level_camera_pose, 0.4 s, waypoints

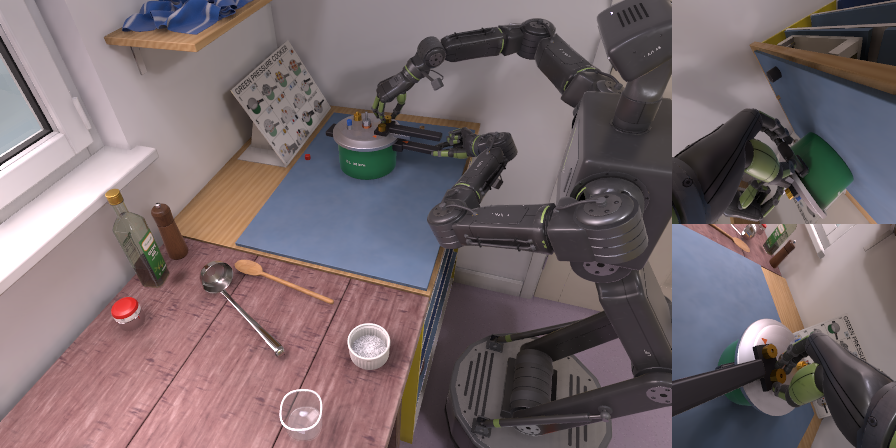R 107 690 1238, -12 97 22, -96 -5 -27, 18, tips 14 29 124, 24 61 126, 6 62 125, -10 43 56, -22 41 51. L 248 762 1142, -89 30 34, -42 -27 -87, 24, tips 15 -27 124, 24 -64 126, 6 -67 125, -10 -43 56, -22 -42 51. Base. Camera 877, -5 67 74, 100 7 0
R527673560488597522404495473018t500500500i500500500m500500500r500500500l500500500 L562691536411530534458473413024t500500500i500500500m500500500r500500500l500500500 B500500500

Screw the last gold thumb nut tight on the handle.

R527673559503597524405495530003t502506499i499495498m500499499r500498509l501498507 L562690536411530534458474413008t499491498i499502499m500509496
